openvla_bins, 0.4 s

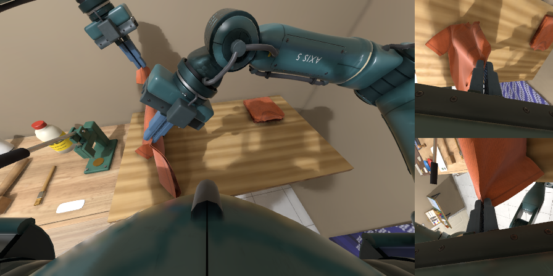R -110 -7 277, -67 58 46, 71 34 61, 3. L -204 -227 421, 35 55 75, 91 -39 -14, 4. Base. Head 0 49. Camera 1275, 0 -66 -75

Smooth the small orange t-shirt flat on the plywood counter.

159 128 147 131 143 115 0 138 134 142 126 125 131 14 128 128 128 128 128
